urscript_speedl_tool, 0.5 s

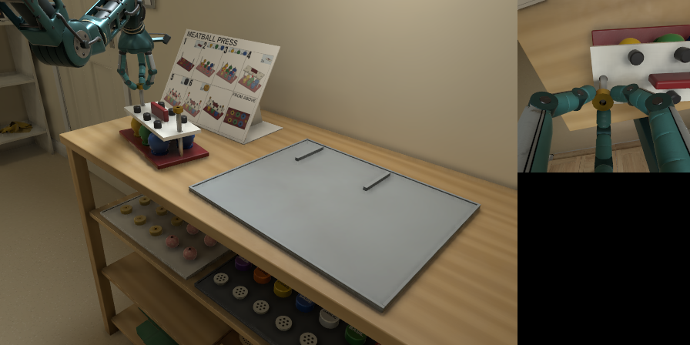R -334 315 1125, 0 100 0, 7 0 -100, 21, tips 0 -20 152, 16 9 153, -17 10 153. Base. Camera 468, 2 47 88, 100 -3 0

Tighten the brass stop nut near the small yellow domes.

speedl(in_tool([-0.001, 0.002, 0.001, 0.00, -0.02, -1.96]), a=5)
rq_move(208)
set_thumb([0.000, -0.007, -0.001])
set_index([0.002, 0.003, -0.001])
set_middle([-0.002, 0.003, -0.001])
set_base([0.000, 0.000, 0.000])
